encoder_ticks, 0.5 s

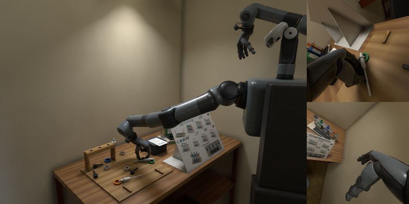R joints 143 31 -81 63 -69 104 -149, 387 117 640, -7 -39 -92, 89 39 -23, 96, tips 17 -13 122, 29 106 123, 6 107 125, -18 107 121. L joints -32 61 28 59 107 -90 -116, 150 678 27, 0 0 -100, -52 86 0, 28, tips 17 -25 124, 26 -69 125, 6 -69 124, -13 -40 66. Torso joints 741. Base. Camera -967 267 653, 93 29 -23, 29 -96 -1
3676,2395,1129,2760,1265,3235,356,96,17,-13,122,29,106,123,6,107,125,-18,107,121,1688,2744,2363,2716,3269,1028,731,28,17,-25,124,26,-69,125,6,-69,124,-13,-40,66,741,0,0,2048

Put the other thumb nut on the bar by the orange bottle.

3676,2395,1129,2760,1265,3235,356,96,17,-13,122,29,106,124,6,107,125,-18,107,121,1688,2744,2363,2715,3269,1027,730,22,18,-31,123,25,-67,124,6,-68,124,-13,-40,65,741,0,0,2048
